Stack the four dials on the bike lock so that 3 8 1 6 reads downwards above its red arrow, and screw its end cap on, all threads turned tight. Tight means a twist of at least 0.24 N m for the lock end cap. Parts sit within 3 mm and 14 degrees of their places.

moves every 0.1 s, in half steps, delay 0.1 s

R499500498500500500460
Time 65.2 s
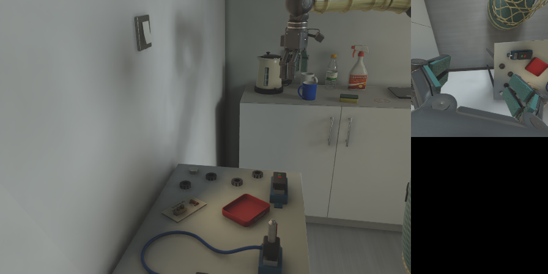C523 R574568538500600501446500416112e691515568

R493506491500500500460
R483516482500500500460
R464534468500496500460
R447550452500492500483e436490493
R436564443500488500500e419494493
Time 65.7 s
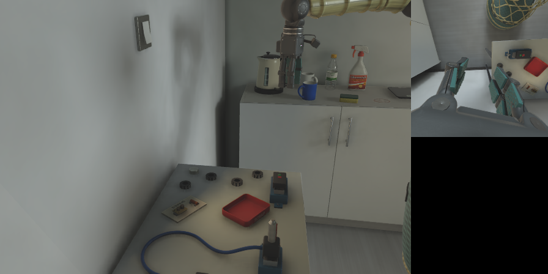C523 R565577530500600501450500414054e682513567

R434572442500484500500e412498491
R436576443500482500500e410504492
R439582444499482502500e411510494
R444590449499482502500e416518496
R452598455498480501500e418526498
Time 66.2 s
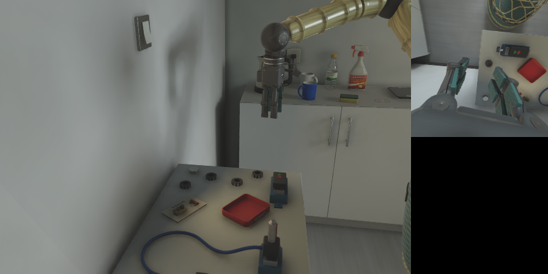C523 R549600515500600501465501406054e657514564

R461602463498480501500e425532500
R469606471501482502500e433536504
R480604481501482502500e444540509
R489598489499482502500e458540512
R495578495499486502500e472534510
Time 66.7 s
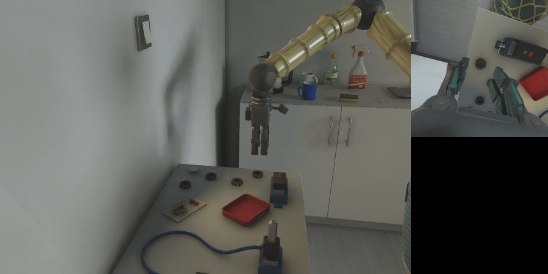C523 R543626509501600500480500402054e639524565

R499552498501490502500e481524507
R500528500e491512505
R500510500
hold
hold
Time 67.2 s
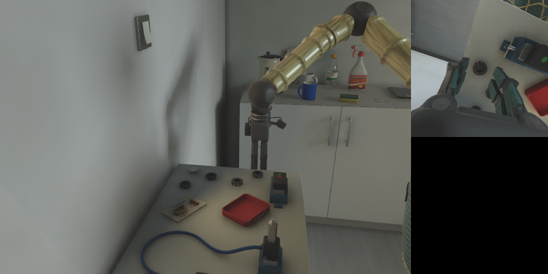C523 R542634509500600501485501401054e636527566

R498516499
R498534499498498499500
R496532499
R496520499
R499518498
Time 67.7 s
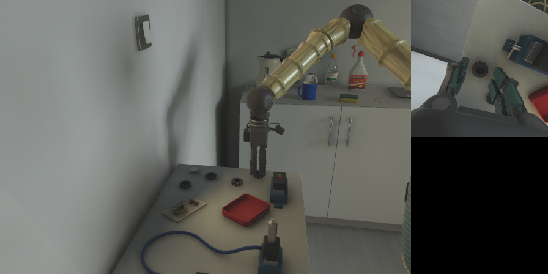C523 R541640509500600499486499401054e633530566

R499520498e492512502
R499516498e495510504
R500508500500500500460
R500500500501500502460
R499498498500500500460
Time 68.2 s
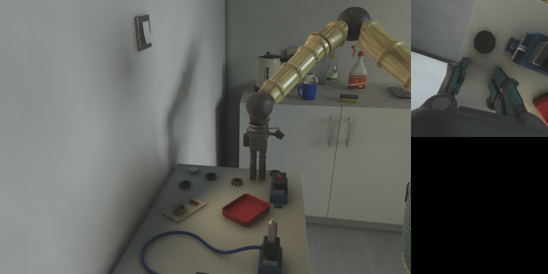C523 R541643509500600500486500401040e632531567

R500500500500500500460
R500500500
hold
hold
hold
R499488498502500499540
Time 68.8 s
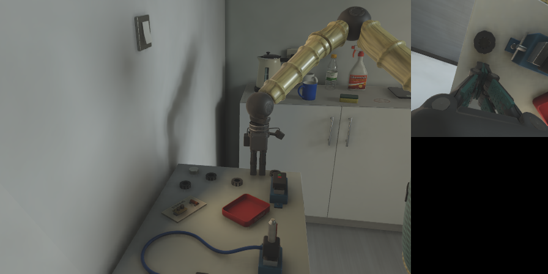C523 R541643509500600500486500401000e632531567

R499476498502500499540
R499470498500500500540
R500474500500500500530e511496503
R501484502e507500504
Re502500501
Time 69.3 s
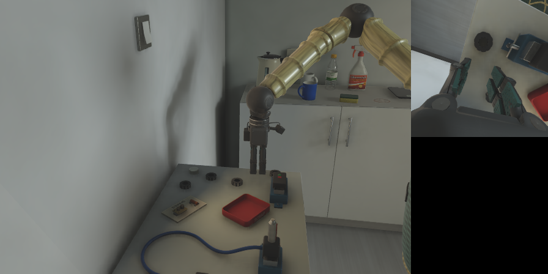C523 R541637509500600500486500401054e634529566

hold
hold
R500492500
R502486499498498501500
R508478498500492500500
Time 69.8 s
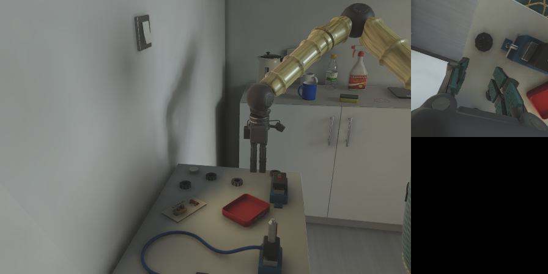C523 R542635509500600500486500401054e635529566

R516472500500484500500
R525472499500462500500
R533480499500440500500e534516524
R537492500500426500500e533528530
R537502500500418500500e529532531
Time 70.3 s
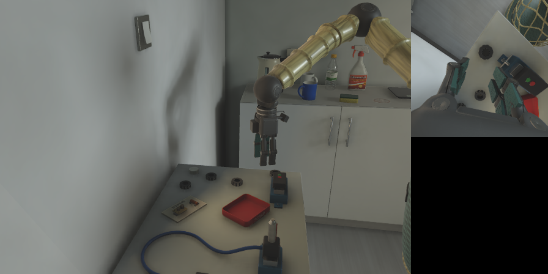C523 R550630509500600500537500407054e643530571

R535512501500416500500e525534528
R531522500500416500500e518536526
R522528498499420498500e508536523
R515526500500428500500e502532516
R508522500500446500500e499526511
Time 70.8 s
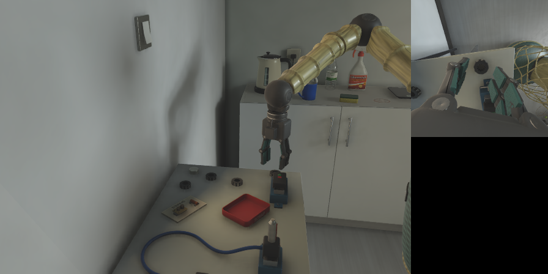C523 R556636509500600500587500451054e648540578

R502514499500466500500
R499506498500484500500
hold
R500498500500500500500
hold
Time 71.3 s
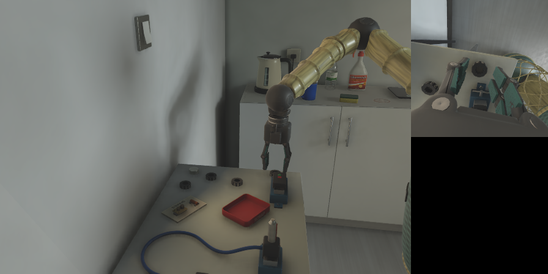C523 R557637509500600500594500466054e647542578

R500502500500502500500
R499512498500510500500
R499520498500516500500
R500524500500514500500
R500522500500510500500
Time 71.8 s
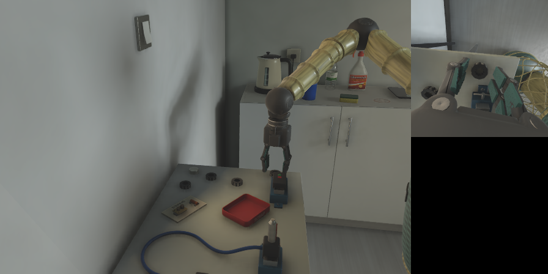C523 R557641509500600500591500458054e646542578

R499516498500506500500
R499506498500502500460
R499502498500500500460
R500500500500500500460
R500500500500500500466
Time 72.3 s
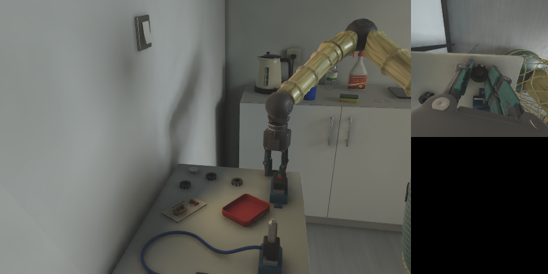C523 R557643509500600500590500455034e645543578

hold
hold
R499480498e504498501
R498458494500498500500e510488497
R495432476500486500500e503472487
R489416453500472500500e490464478
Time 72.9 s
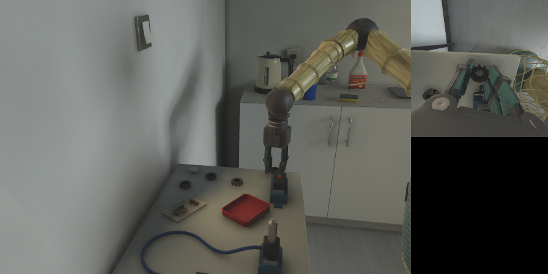C523 R556635507500600500591500459034e646540577

R482416428500454500500e467464470
R479428410499438498500e447472465
R478442400499428498500e433480461
R476452392500426500500e426486456
R475460389498426501500e420490452
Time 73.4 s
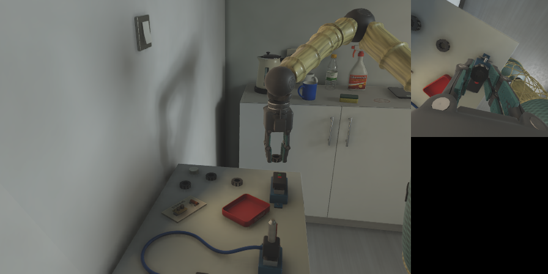C523 R551616482500600501599500516034e632532567

R475466387498426501500e417494448
R474470385498426501500e414500445
R474474385498426501500e413508441
R474480385498426501500e413510435
R474484385498426501500e414512430
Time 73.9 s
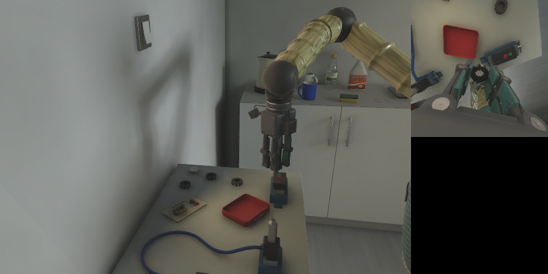C523 R544608453500600500569500572034e608532550

R473486381498426501500e415514424
R473490381498426501500e416520422
R474496383498426501500e419526419
R475498387499428502500e425528415
R477506394499432502500e432532419
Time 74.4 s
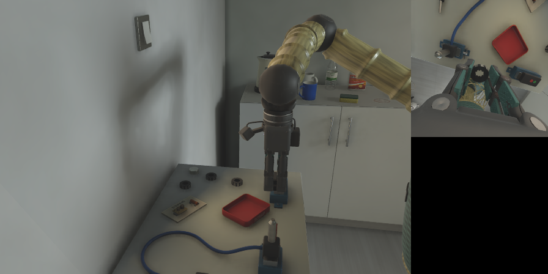C523 R536605418501600500498500600034e585537527

R479510408498438501500e442530427
R485518438498454501500e459528449
R492518465499470502500e476522473
R498512486499484502500
R499504496500496500500
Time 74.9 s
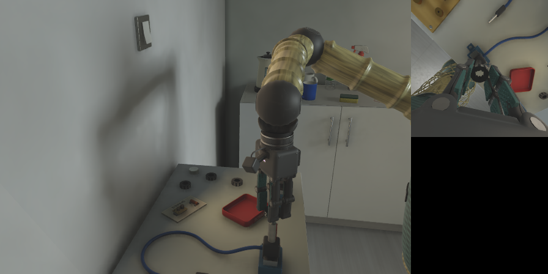C523 R533609402500600500461500592034e575544515

hold
hold
R501504502
R502508501
R502512499
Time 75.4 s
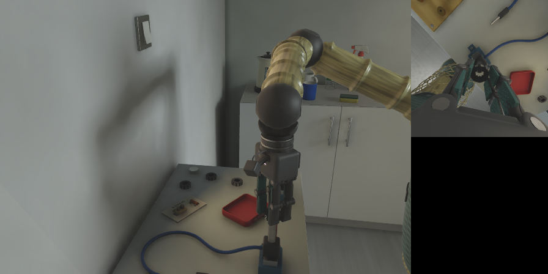C523 R533610402500600500461500592034e575544515

R502516499
R502516499
R500514500
R500512500
R502510499
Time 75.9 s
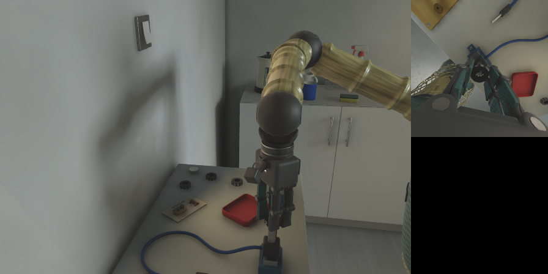C523 R533614402500600500461500592034e574545515

R502506499
R502502499500500500500
hold
hold
R500514500e495514504
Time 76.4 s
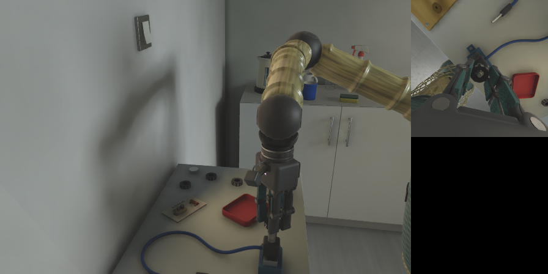C523 R533615402500600500461500592034e574545515

R500528500e492520502
R500538500e492520502
R500538500e494516502
R500530500e494516502
R500520500
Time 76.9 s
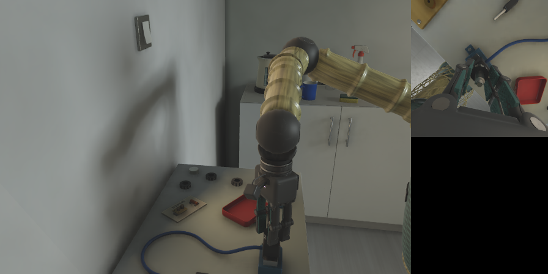C523 R533624402500600500461500592034e572550515

R500510500
hold
hold
R500502500500500500520
hold
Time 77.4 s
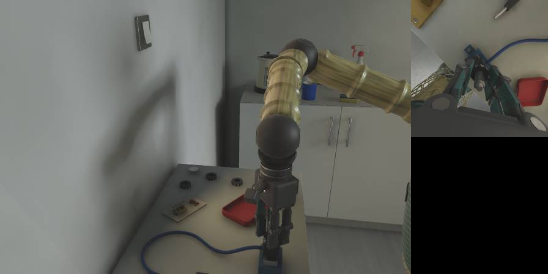C523 R533625402500600501461499592044e572551515

R500502500
hold
hold
hold
R500480500
R499458504498504501500
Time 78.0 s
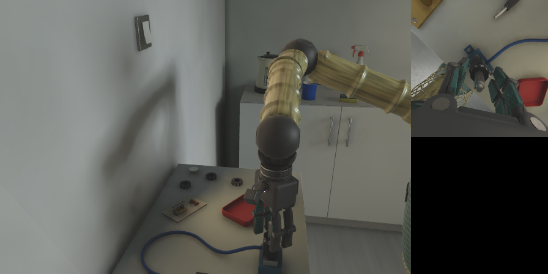C523 R533624402500600500461500592054e572550515

R499430519500518500500e521466517
R496412538500532500500e535454528
R492418569500546500500e548450547
R491438594499556498500e557458563
R487458611499560498500e562470574
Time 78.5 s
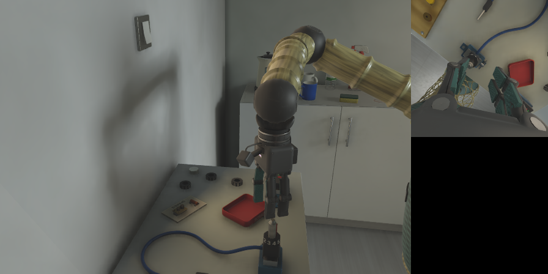C523 R532605414500600500488500599054e583538526

R487478616502562499500e564478574
R488494620502562499500e564484572
R488504620502562499500e562490568
R487514618500562500500e559496564
R487522618500562500500e558500561
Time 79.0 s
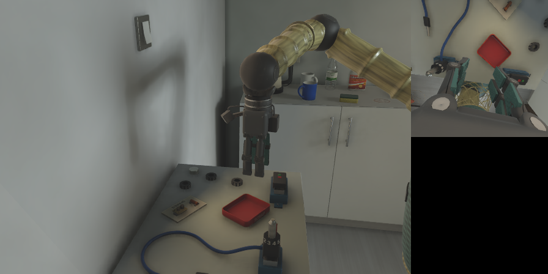C523 R528603450500600499552501586054e601535546

R487530616502560499500e554504553
R486538614502560499500e549510549
R487546610502562499500e544514546
R490556605502562499500e538516539
R489570596502562499500e533522536
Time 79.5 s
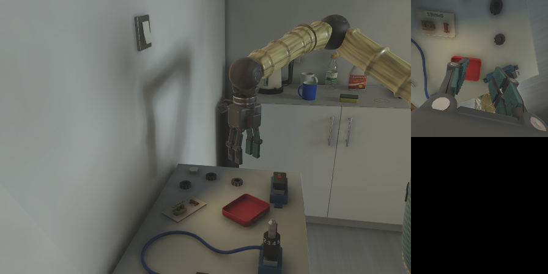C523 R524614481500600500591500542054e614539560

R490578584500560500500e523526531
R492586562500556500500e510526522
R497584540502550499500e499524513
R499566519502538499500e493518504
R499542504502526499500e494510500
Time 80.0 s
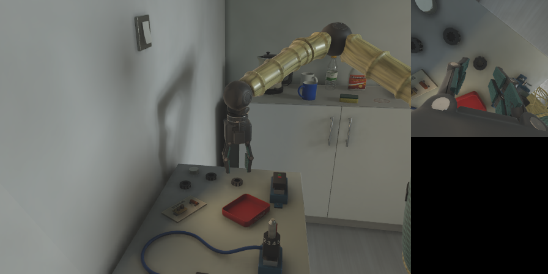C523 R523635496501600499600499496054e616546565

R500520500
R499506498501502502500
hold
R502498499500500500500
R500500500500498500500
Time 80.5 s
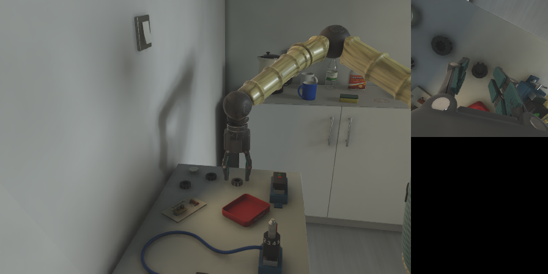C523 R523638497500600500599500488054e616546565

R499508498500484500500
R501514498500470500500
R501520498500472500500
R499520498500482500500
R500514500500490500500
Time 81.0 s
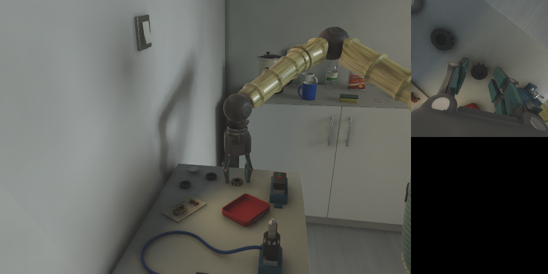C523 R523642496500600500600500506054e615549566

R500506500500496500460
R500502500500500500460
R499500498500500500460
R499500498500500500466e499506502
hold
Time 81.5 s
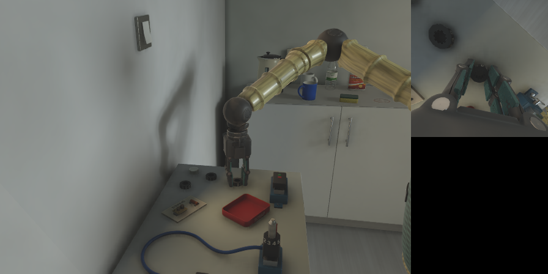C523 R523643496500600500600500509034e615550566

hold
hold
R502480499
R501458496
R502430477e505468488
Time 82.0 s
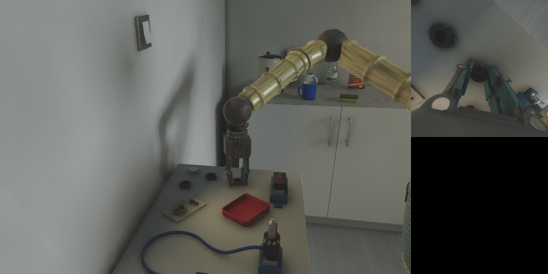C523 R523640496500600500600500509034e616547566

R504414455e500458479
R508414431e488452466
R509422412e478452456
R509436398e469456448
R509448392e464460444
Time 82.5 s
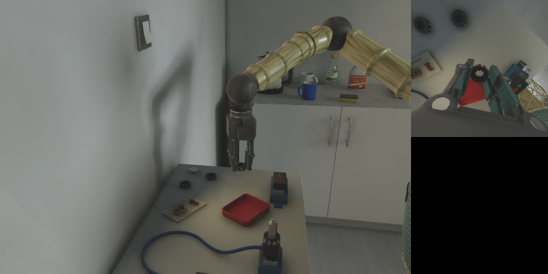C523 R525617476500600500600500509034e612535556

R513458389e461464440
R512464385500500500500e458466437
R513472382e456470431
R513474382e457472429
R512480380e456476425
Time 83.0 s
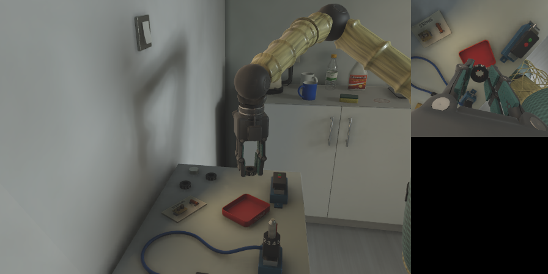C523 R528608444500600501600500509034e600525537

R511486383e456480423
R513490382e457484421
R513496384498498501500e459486418
R513504390e461492420
R509510406e466496429
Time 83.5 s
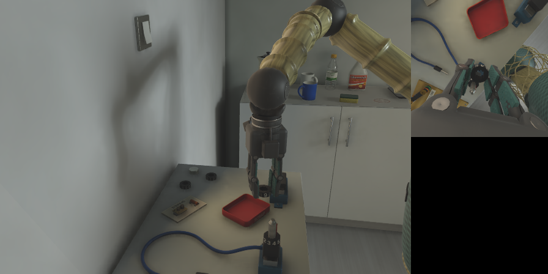C523 R532606412500600500600500510034e589521514

R505516436e473502449
R504518463e483506469
R503512487
R499504498500500500500
hold
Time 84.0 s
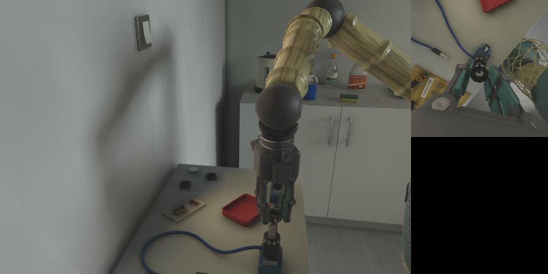C523 R533610402500600500600500510034e585521507

R500500500
hold
R500502500500498500500
R501508498
R501512498500498500500
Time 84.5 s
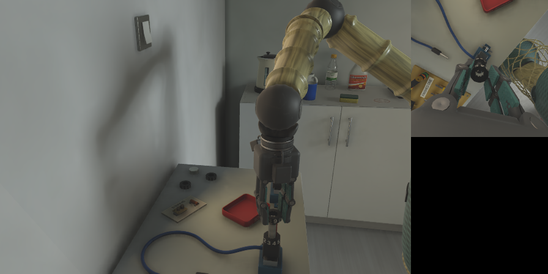C523 R533611402500600500599500510034e584521506

R499514498
R500514500
R500514500
R502512499
R502510499
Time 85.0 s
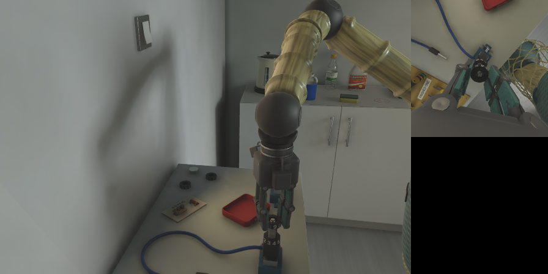C523 R533614402500600500599500511034e583522506

hold
R500502500
hold
hold
R502508499
R500518500
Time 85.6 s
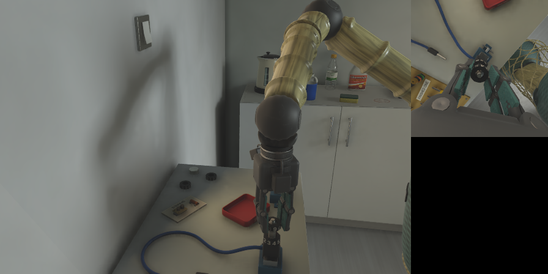C523 R533616402500600500599500511034e583523506

R499526498e490514501
R499528498e488518501
R500522500
R500514500
R500506500
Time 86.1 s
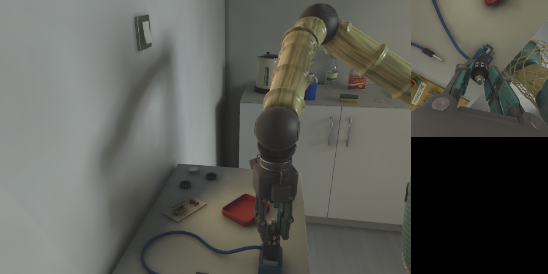C523 R533622402500600500599500511034e581526506

hold
hold
R500504500500500500520
hold
hold
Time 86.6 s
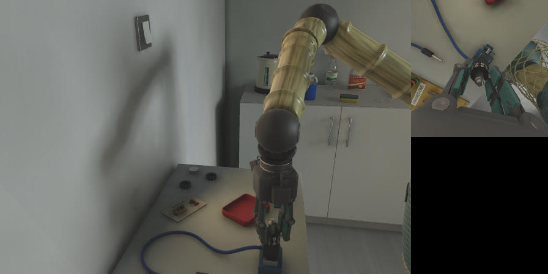C523 R533622402500600500599500511054e581526506

hold
hold
hold
R499480502
R494458510
R481444534500504500500e520486528
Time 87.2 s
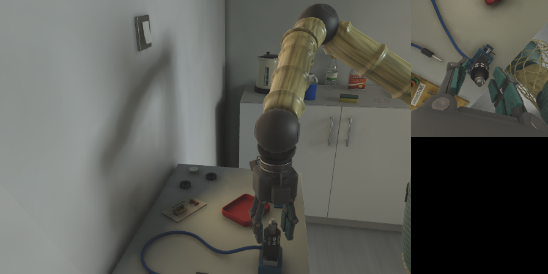C523 R532618403500600500599500511054e583524507

R463440562500506500500e525492545
R449452587500508500500e528498555
R444470599500512500500e526506555
R441486602500512500500e521512552
R438494605502512499500e516516550
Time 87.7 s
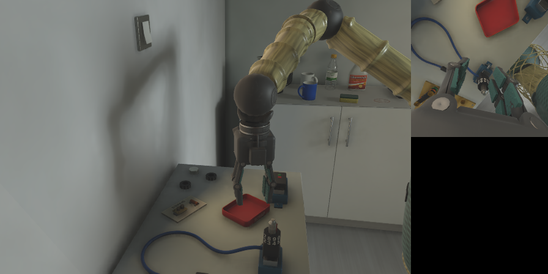C523 R521607423500600499600500503054e589524521

R438502606502512499500e513520546
R440508604500512500500e512522542
R440514604501512502500e509526539
R440518604502514501500e508526535
R439524602502514501500e502530531
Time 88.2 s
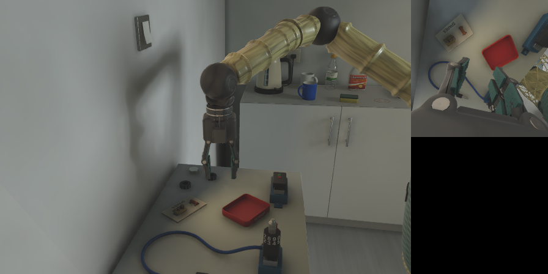C523 R502609455500600500600500490054e592531533

R439528600501512502500e499532527
R442534599500512500500e496536524
R444542599502512499500e493540521
R445554594502512501500e488542518
R449564585501512502500e485546514
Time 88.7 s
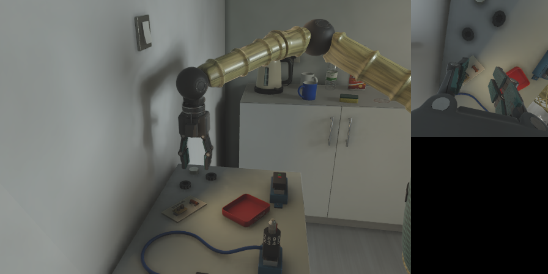C523 R488618480501600500598499480054e591542539

R460574565501512502500e484546511
R471578545502510501500e483546507
R484562523502508501500
R495544505501506502500
R499520498
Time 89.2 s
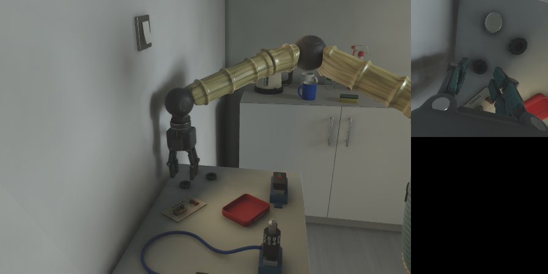C523 R479637494501600500596499470054e587553541

hold
hold
hold
hold
R502508499500506500500
R504516499500514500500
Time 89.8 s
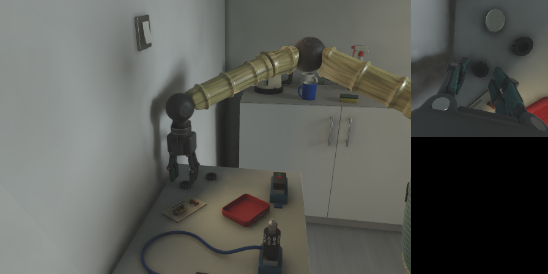C523 R479638494500600500595500469054e587553541

R504522499500514500500
R502522499500508500500
R502516499500504500500
R502506499500502500460
R500500500500500500460
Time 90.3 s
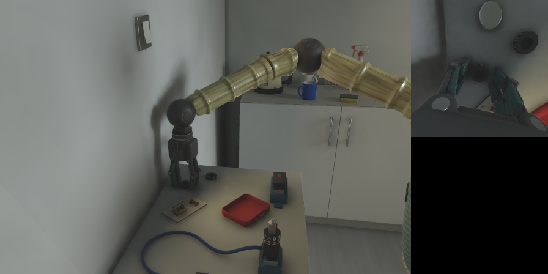C523 R480643494500600500592500461054e587554541

R500500500500500500460
R499500498500500500460
R499500498500500500490
R500500500500500500490
R500500500500500500490e499506502
